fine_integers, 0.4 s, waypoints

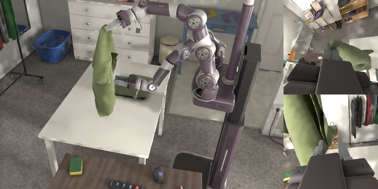R 596 185 310, 97 21 11, 21 -98 0, 38. L 601 273 672, 71 55 -44, 14 -72 -68, 4. Base. Camera 26 1530 1264, 23 -77 -59, -95 -31 3
59577,18472,30970,-19881,-2057,-22171,3800,60087,27309,67230,-21666,2168,-9893,426,0,0,0

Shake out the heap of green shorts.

59959,18983,30984,-19797,-2009,-22213,3500,60036,27264,67328,-21644,2153,-9923,331,1,1,0
